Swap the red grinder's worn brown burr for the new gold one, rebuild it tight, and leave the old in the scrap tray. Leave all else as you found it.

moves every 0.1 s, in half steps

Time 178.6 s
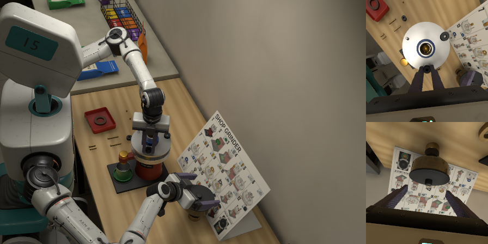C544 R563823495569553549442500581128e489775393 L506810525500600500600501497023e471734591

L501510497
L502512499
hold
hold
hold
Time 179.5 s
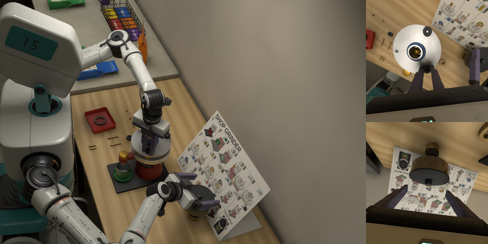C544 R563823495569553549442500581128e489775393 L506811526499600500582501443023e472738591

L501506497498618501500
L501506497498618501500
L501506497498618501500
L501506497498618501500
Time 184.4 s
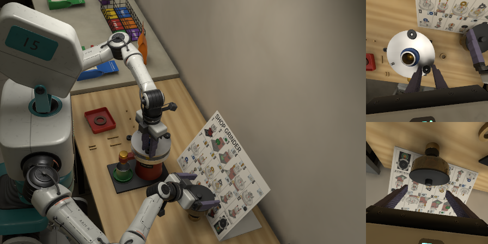C544 R563823495569553549442500581128e489775393 L507812525500600500564500423034e472740592

L500500500501424502466
L500498500500458500500
L500500500500486500500
hold
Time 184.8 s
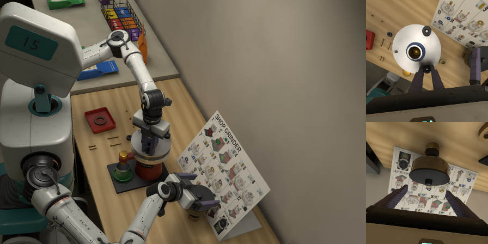C544 R563823495569553549442500581128e489775393 L506811526499600500587501451023e472737592

hold
hold
L502500499500508500500
L502500499499550498500
L502500499499594498500
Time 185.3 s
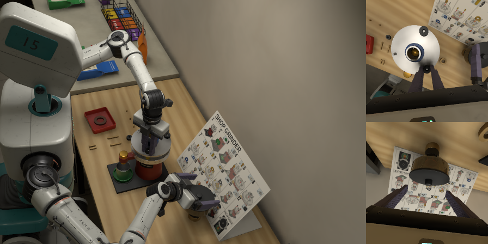C544 R563823495569553549442500581128e489775393 L506811526499600500584501445023e472738592

L502500499500614500500
L504500498499616498500
L504500498497616499500
L504500498497616499500
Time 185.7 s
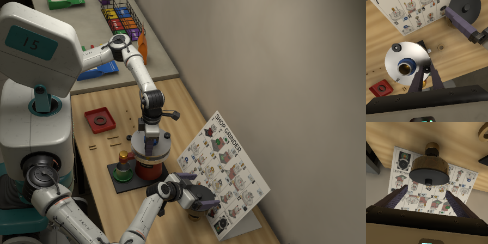C544 R563823495569553549442500581128e489775393 L506812526499600500503500400023e473743592

L503500496497616499500
L503500496497616499500
L503500496497616499500
L503500496498616501500
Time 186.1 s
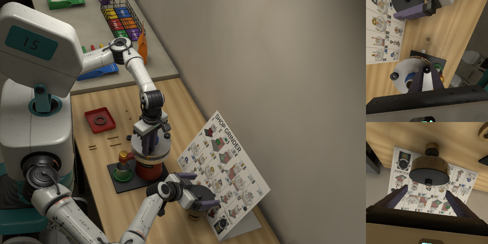C544 R563823495569553549442500581128e489775393 L506812526500600501425500434023e474746593

L503500496498616501500e502508499
L503500496498616501500
L503500496498616501500
L502500495498616501500
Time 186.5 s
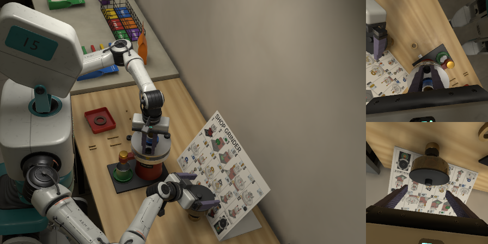C544 R563823495569553549442500581128e489775393 L507812526500600501401500516023e474748593

L500500496498616501500
L500500496499616503500
L500500496499618503500
L500500496499618503500
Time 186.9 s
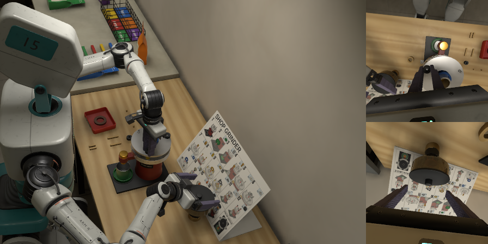C544 R563823495569553549442500581128e489775393 L507812526500600500450500587023e474751593

L500500496499616503500
L501500497498612501500
L501500497498598501500
L501500497500576500511
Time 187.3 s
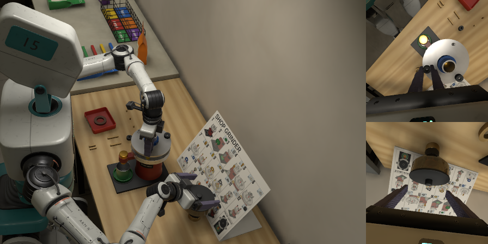C544 R563823495569553549442500581128e489775393 L507812526500600500530500595023e475754593

L501500497500544500500e501496497
L499500498498518501500
hold
hold
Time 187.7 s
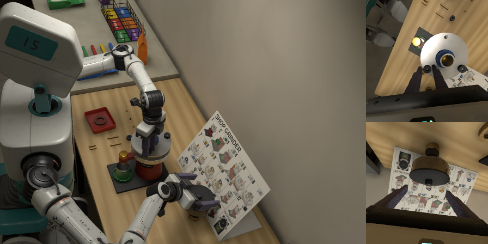C544 R563823495569553549442500581128e489775393 L507812525500600499549501587034e475754593

hold
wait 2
L500500500500452500500
L500500500500402500500
L500500500501386502500
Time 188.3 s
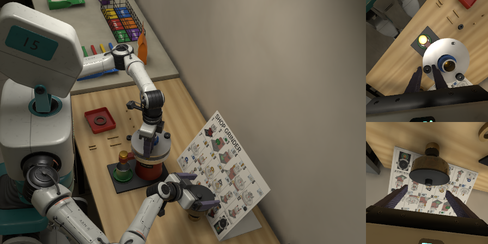C544 R563823495569553549442500581128e489775393 L507812525500600499515501599034e475753593

L500500500501384502500
L500500500502384499500
L500500500502384499500
L500500500500384500500e496484502
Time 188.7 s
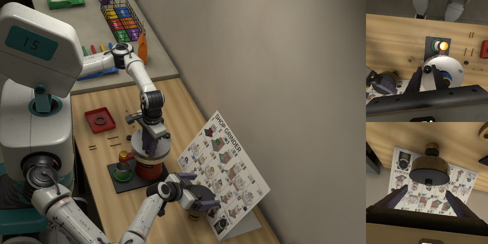C544 R563823495569553549442500581128e489775393 L507812525500600500441500581034e475751593

L500500500500384500500
L500498500500384500500
L500500500500384500500
L500500500500384500500
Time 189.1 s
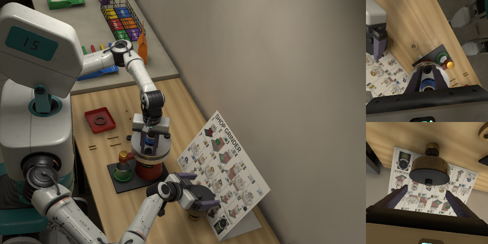C544 R563823495569553549442500581128e489775393 L507812525499600500400499495034e474748593

L500500500500384500500
L500500500500384500500
L500500500500384500500e496482500
L500500500500384500500
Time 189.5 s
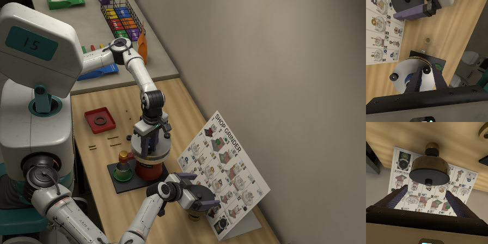C544 R563823495569553549442500581128e489775393 L507812525499600500441499419034e473745593

L500500500500384500500
L500500500502384499500
L500500500502384499500
L499500498500384500500
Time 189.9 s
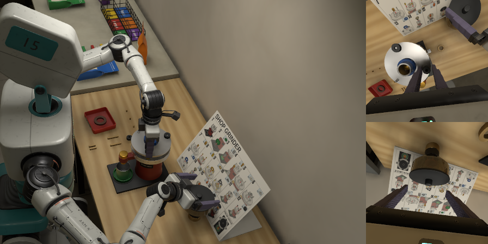C544 R563823495569553549442500581128e489775393 L507812525500600500526500403034e473742592

L500500500500386500500
L501500502500402500500e496480495
L500500500500424500466
L500498500500458500500
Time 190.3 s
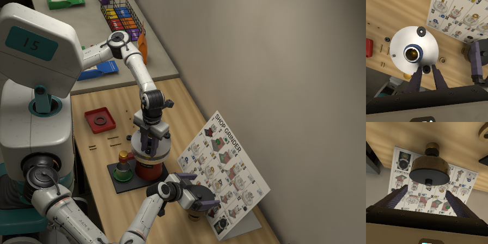C544 R563823495569553549442500581128e489775393 L507812525500600500584500446034e472738592

L500500500
hold
L502500499500500500500
hold
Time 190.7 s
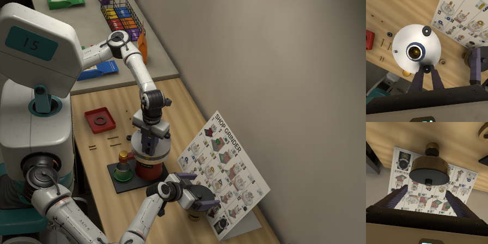C544 R563823495569553549442500581128e489776393 L506812526499600500587501451023e472738592

L502500499500508500500
L502500499500550500500
L502500499500594500500
L502500499498614501500
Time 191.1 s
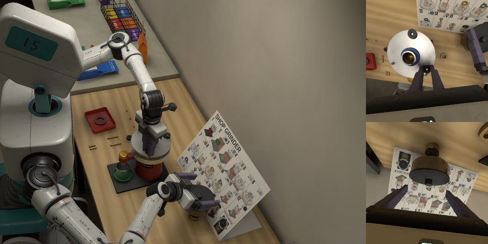C544 R563823495569553549442500581128e489776393 L506812526499600500564501423023e472740592

L504500498498616501500
L504500498498616501500
L504500498497618499500
L503500496497618499500e502512504
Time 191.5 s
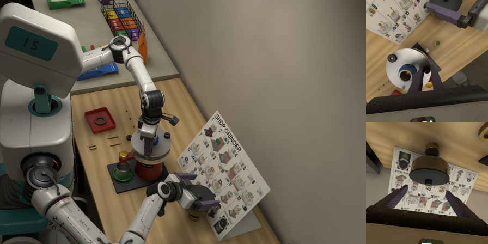C544 R563823495569553549442500581128e489775393 L506812526499600501471500404023e473744593

L503500496497618499500
L503500496498618501500
L503500496498618501500
L503500496498618501500
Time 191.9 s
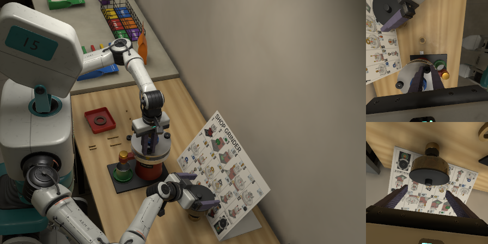C544 R563823495569553549442500581128e489775393 L506812526500600501408500462023e474747593

L503500496496618502500
L502500495496618502500
L502500495498618501500
L500500496498618501500
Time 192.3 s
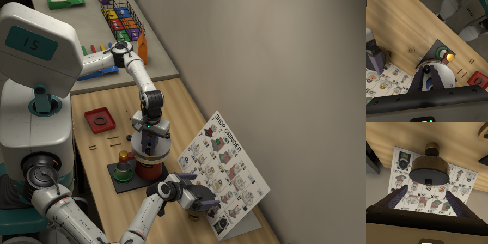C544 R563823495569553549442500581128e489775393 L507812526500600500412500547023e474750593

L500500496498618501500e502506499
L500500496498618501500
L500500496499618503500
L500500496499618503500
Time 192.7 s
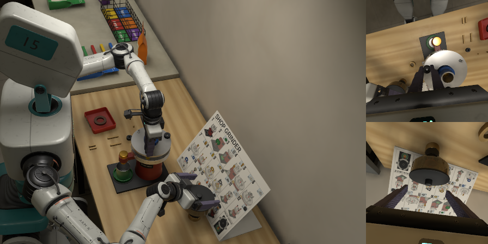C544 R563823495569553549442500581128e489775393 L507812526500600500480500598023e475752593

L501500497498616501500
L501500497498600501500
L501500497498578501511
L501500497498546501500
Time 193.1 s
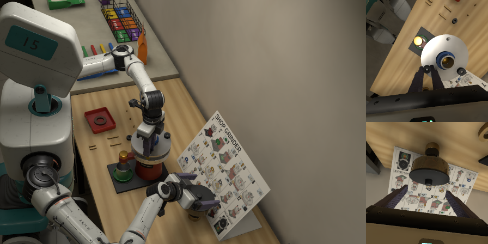C544 R563823495569553549442500581128e489775393 L507812526500600500546500589023e475754593

L499500498498518501500
hold
hold
hold
L500500500500500500500
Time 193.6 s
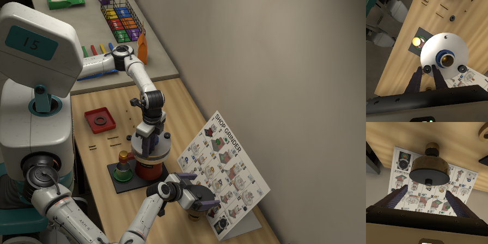C544 R563823495569553549442500581128e489775393 L507812525500600500549500587034e475754593

hold
hold
L500500500500450500500
L500500500500402500500
L500500500500386500500e499486498
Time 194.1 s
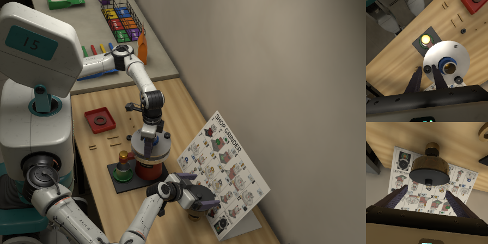C544 R563823495569553549442500581128e489775393 L507812525500600500504500600034e475754593

L500500500500384500500
L500500500500384500500
L500500500501384502500
L500500500501384502500
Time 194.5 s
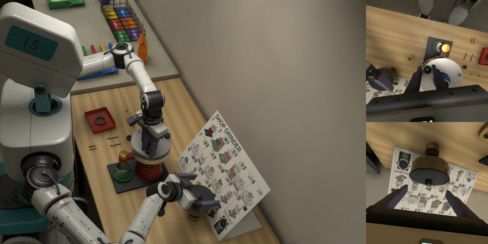C544 R563823495569553549442500581128e489775393 L507812525499600500433500574034e475751593

L500500500500384500500
L500500500499384498500
L500500500500384500500e495480503
L500500500500384500500
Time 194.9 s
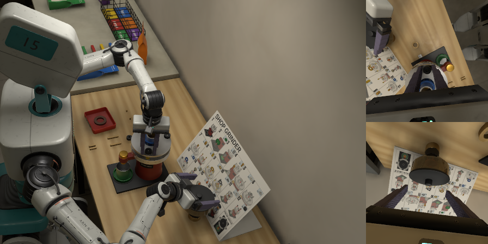C544 R563823495569553549442500581128e489775393 L507812525499600500400499494034e474748593

L502500499500384500500
L500500500500384500500
L500500500500384500500
L500500500500384500500
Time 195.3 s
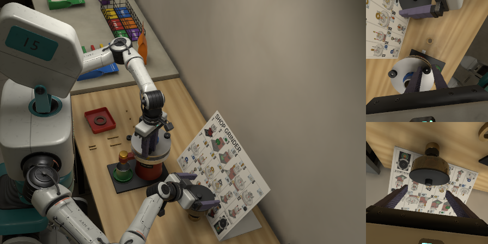C544 R563823495569553549442500581128e489775393 L507812525500600500451500413034e473746593

L500500500500384500500
L500500500500384500500
L500500500501384502500
L500500500501384502500
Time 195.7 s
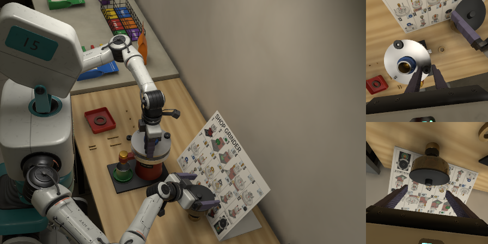C544 R563823495569553549442500581128e489775393 L507812525499600500536500407034e473743592

L500500500500388500500e496476495
L500500500502402499500
L498498501500424500466
L500500500500458500500
